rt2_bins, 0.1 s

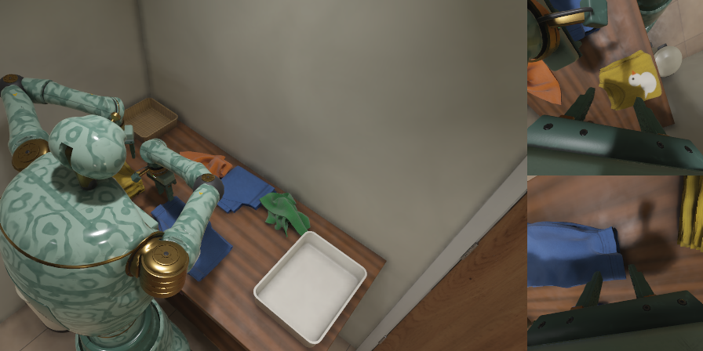R 381 132 82, 0 -15 -99, 6 99 -15, 47. L 333 287 214, 1 0 -100, -76 65 -1, 70. Base. Camera -179 -615 1249, 57 34 -75, 61 -78 10

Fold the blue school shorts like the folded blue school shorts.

0 122 126 124 128 128 128 146 128 128 128 128 128 128 94 128 128 128
